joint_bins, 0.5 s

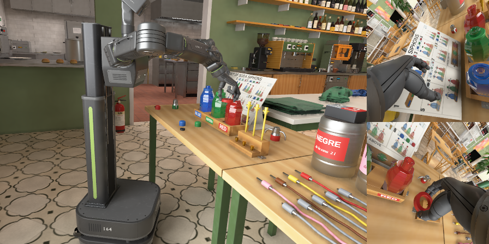R joints 110 53 -112 109 69 -56 55, 560 -203 934, 0 -1 -100, 99 16 0, 45, tips 12 10 104, 20 68 105, 5 67 105, -9 35 47, -18 35 43. L joints 117 60 -110 109 84 -56 32, 543 221 991, 0 1 -100, -93 36 0, 63, tips 13 -2 105, 20 -77 105, 5 -77 105, -8 -34 55, -18 -33 50. Torso joints 638. Base. Camera 452 -1272 1123, -7 96 -28, 99 9 5

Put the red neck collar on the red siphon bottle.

125 74 148 77 161 125 96 94 128 128 128 128 128 128 128 128 128 128 128 128 128 128 128 128 128 128 128 128 128 128 199 128 128 128 128 128 128 128 128 128 128 128 128 128 128 128 128 128 128 128
